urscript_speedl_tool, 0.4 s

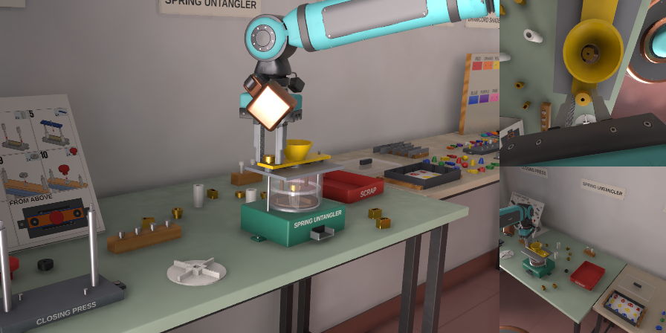R 43 230 1085, 1 100 0, 90 -1 -43, 31. Camera 396, 0 23 97, 100 -2 0

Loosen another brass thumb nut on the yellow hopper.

speedl(in_tool([0.000, 0.000, -0.002, 0.00, 0.00, 1.97]), a=5)
rq_move(184)
